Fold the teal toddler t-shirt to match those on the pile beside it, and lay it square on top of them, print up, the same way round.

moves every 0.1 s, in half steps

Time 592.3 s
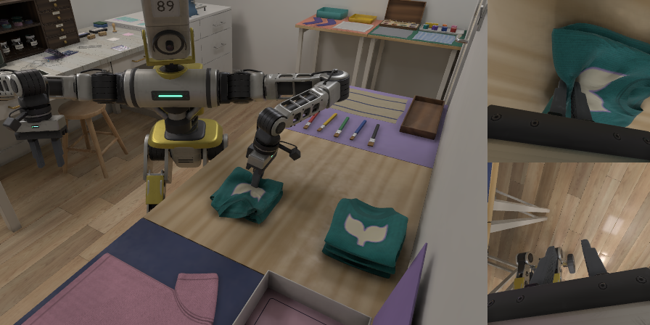C534 R376638441504598483400503491040e320604494 L513664460484598507456499410009e572606508

L517494526505506497500
L520496529504508499500
L520498529504512499500
L522498529505514497500
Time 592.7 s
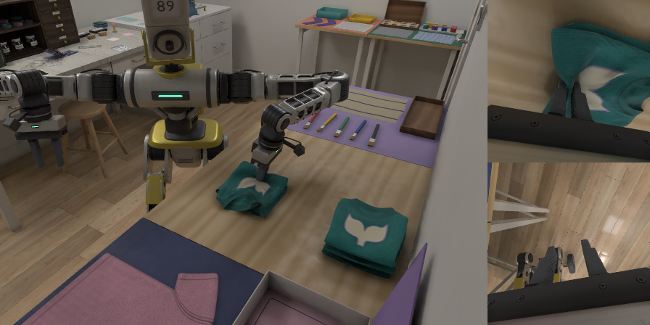C534 R376638441504598483400503491040e320604494 L517663466485598511451502413009e573609514

L524498530505514497500
L527498528505516497500
L527498528505518497500
L529500527503518497500
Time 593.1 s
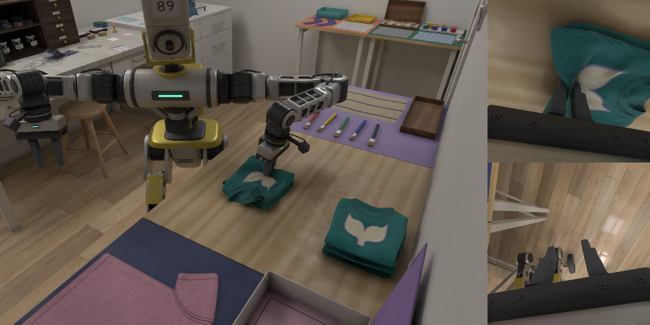C534 R376638441504598483400503491040e320604494 L523663473489598516441506420009e574613520

L529500525502520498500
L529500525502520498500
L532500523500520498500
L532500521500520500500
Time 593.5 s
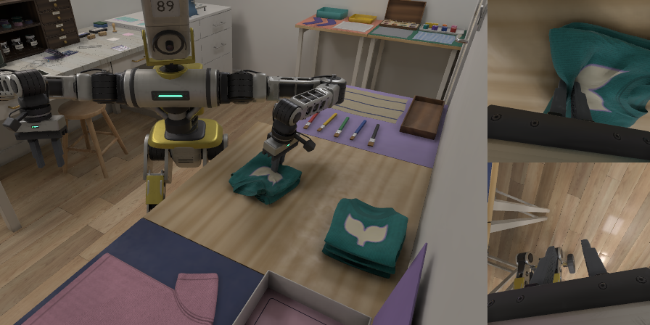C534 R376638441504598483400503491040e320604494 L530663478493598518429508430009e574617527

L533500519502520500500
L535500518502522500500
L535500518500522500500
L535500516500522500500
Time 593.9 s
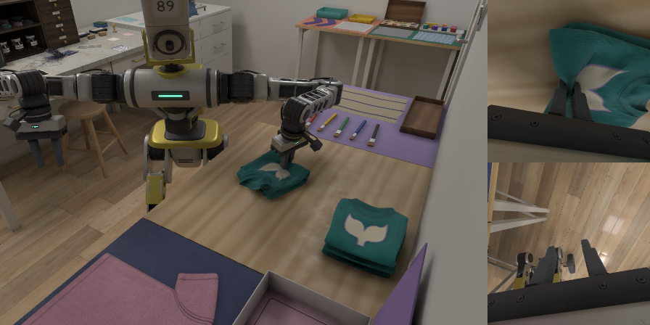C534 R376638441504598483400503491040e320604494 L536663482495598519420507441009e574622534

L536500512500524500500
L537500510500524500500e495502522
L535500510500524498500e497494522
L535500508500526498500e498494520
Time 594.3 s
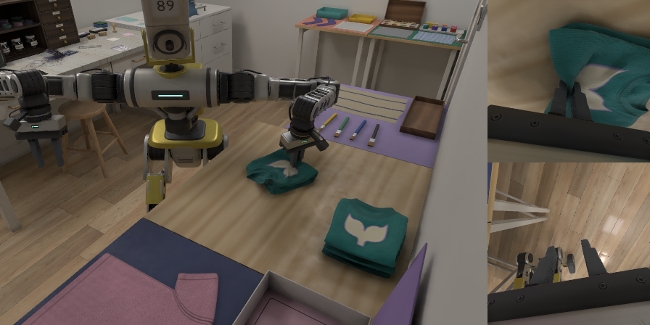C534 R376638441504598483400503491040e320604494 L545663485499598519410507458009e573623539

L538500506500526500500e496496518
L538500504500526500500e497496516
L536500504500526500500e497488514
L536500502500526500500e497486512
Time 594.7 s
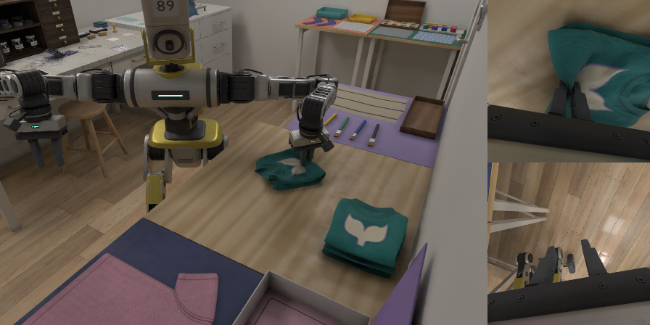C534 R376638441504598483400503491040e320604494 L553663485502598519404507474009e572621543

L537500500500526500500e498488510
L537500498500528500500e498490508
L537500498500528500500e499486506
L538500496500528500500e499488506
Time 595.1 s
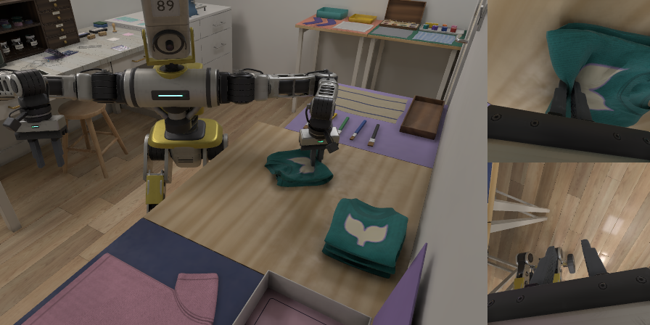C534 R376638441504598483400503491040e320604494 L562663485506598519400507497009e572619545

L536500495500530500500e500486508
L536500493500530500500e500486502
L537500491500528498500e502490502
L535500489498528500500
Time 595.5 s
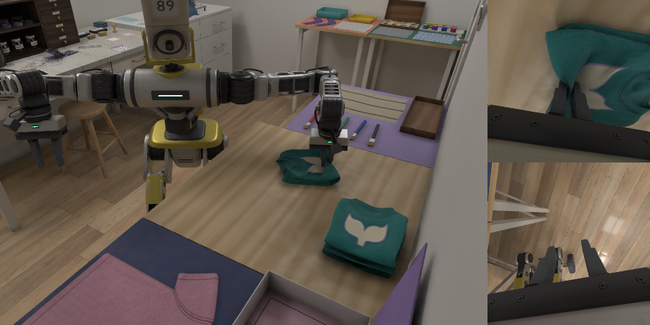C534 R376638441504598483400503491040e320604494 L570663484510598517402507519009e572616546

L535500491500530500500
L535500491500530500500
L534500487500530500500
L534500487500530500500
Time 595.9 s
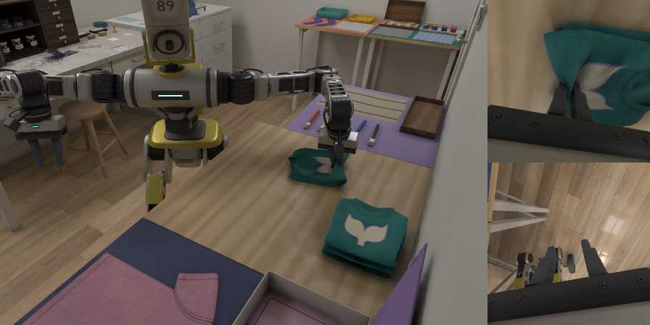C534 R376638441504598483400503491040e320604494 L578663481513598514409507540009e572615546

L534500487500530500500
L534500485500530500500
L532500484500530500500
L530500482500530500500
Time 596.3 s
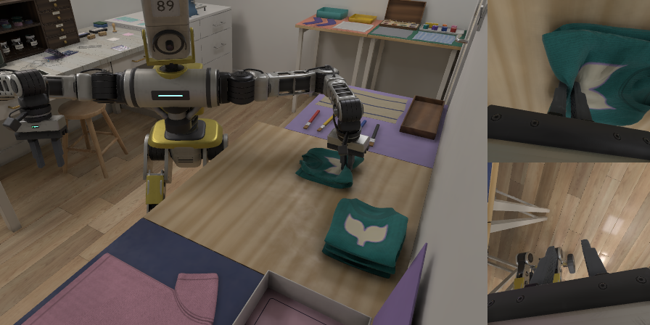C534 R376638441504598483400503491040e320604494 L585663478516598511420506560009e572615544

L530500482500530500500
L530500482498532500500
L529500480498534500500
L529500478500534498500
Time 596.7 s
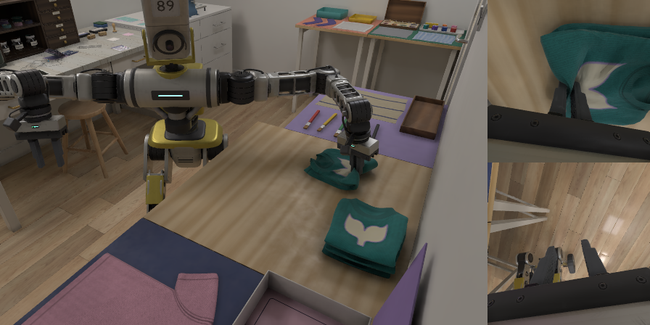C534 R376638441504598483400503491040e320604494 L592663474518598506437507577009e573615542

L527500477500534498500
L527498477500536500500
L526498475500536500500
L522500472500538500500
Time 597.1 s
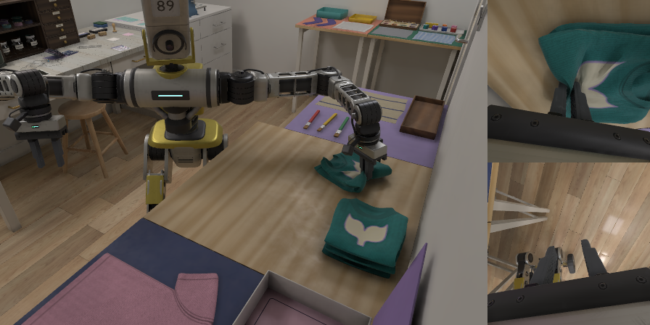C534 R376638441504598483400503491040e320604494 L598662469519598501460506591009e573614538

L520500474500538500500
L518498473500538500500
L516498471500538500500
L513498470500538500500
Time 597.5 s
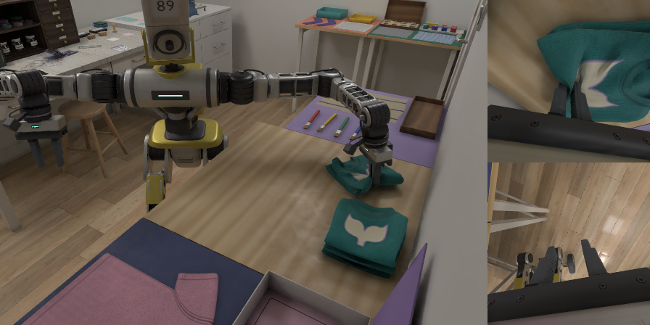C534 R376638441504598483400503491040e320604494 L602662462518598496488506599009e574614534

L508498471500536500500
L506496473500532500500
L504496472500530500500
L499496475498528500500
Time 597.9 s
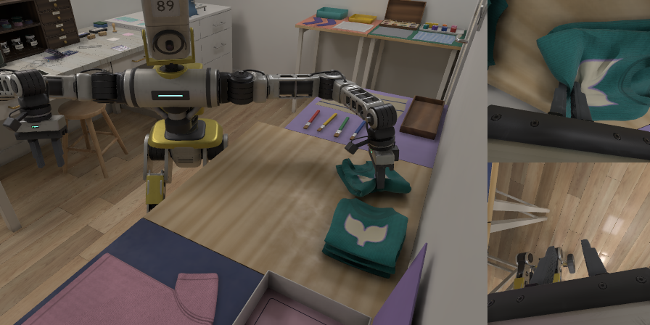C534 R376638441504598483400503491040e320604494 L603662456516598492513506599009e574614530

L497496477498526500500
L498496479500522500500
L498496481500520500500
L497496483498518500500
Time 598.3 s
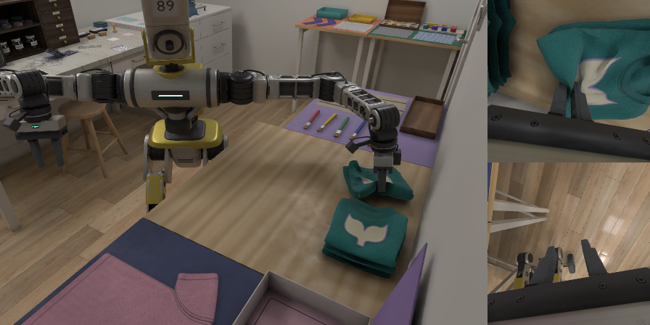C534 R376638441504598483400503491040e320604494 L603661451515598488531507595009e575614527

L497496485498516502500
L497496487500514502500
L497496487500512500500
L498496491500508500500
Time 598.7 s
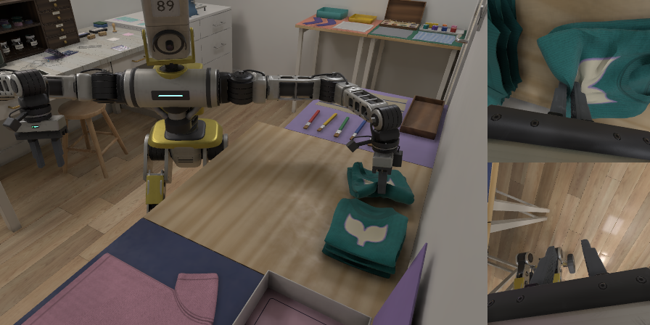C534 R376638441504598483400503491040e320604494 L602660449513598486540508591009e575614525

L499498494500506500500
L499500496500506500500
hold
L500500498
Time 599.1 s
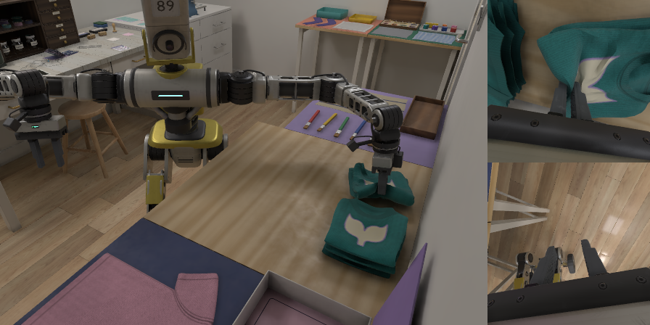C534 R376638441504598483400503491040e320604494 L602660447512598486544508589009e575615524

hold
hold
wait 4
L500498502498502500500
L500496502496504499500
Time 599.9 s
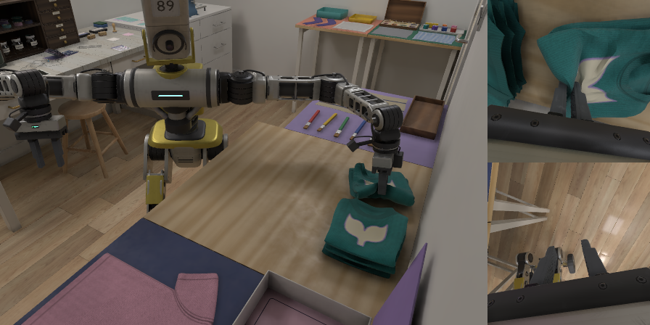C534 R376638441504598483400503491040e320604494 L602660447512598486544508589009e575614524

L500492500496506501500
L498488500498508502500
L498484502498510502500
L498482502496514501500
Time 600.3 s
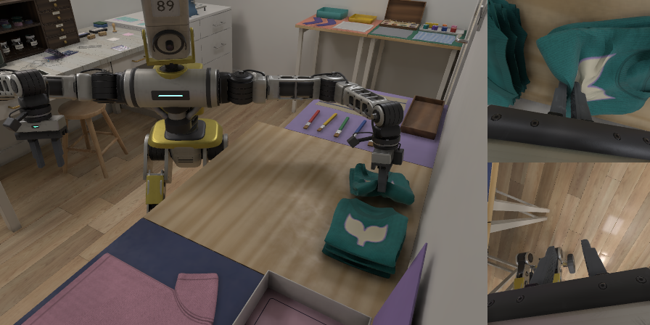C534 R376638441504598483400503491040e320604494 L601657447510598482550511586009e575614525

L496480499495514503500
L495480497495514503500
L495482497495512503500
L495482497495510503500
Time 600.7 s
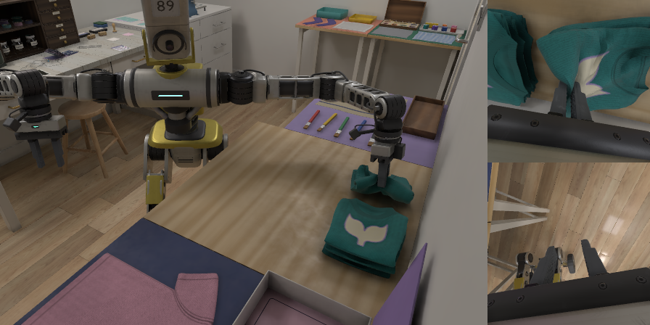C534 R376638441504598483400503491040e320604494 L601653447507597478557514581008e575614526

L493480492497510505500
L492480490497512505500
L492482490495510505500
L493484492494508507500
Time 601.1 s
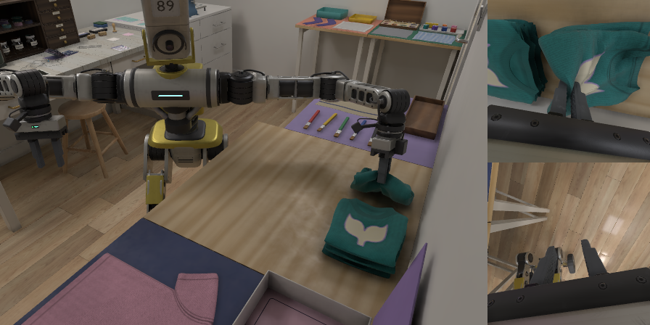C534 R376638441504598483400503491040e320604494 L599649445501597474563520575008e575614525

L493488492495506505500
L493490492497504503500
L495492495497504503500
hold
